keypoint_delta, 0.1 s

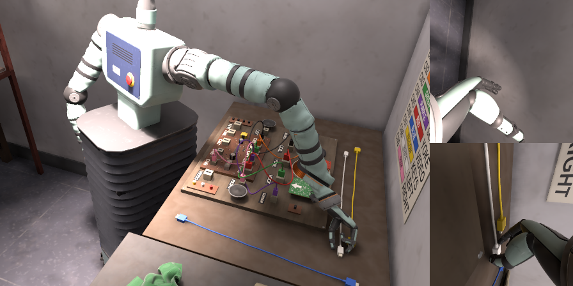R 391 803 669, -22 71 -67, 95 -1 -31, 14, tips 11 21 104, 12 58 105, 5 37 62. L -397 967 1446, 70 -35 62, 20 -74 -64, 81, tips 13 10 103, 18 -89 104, 3 -90 105. Base. Camera 1613, 2 56 82, 100 -4 0

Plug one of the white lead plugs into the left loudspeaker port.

R500502500513501496487501505t502505500i501495500m500500500 L501500500t500500500i500500500m500500500 B500500500
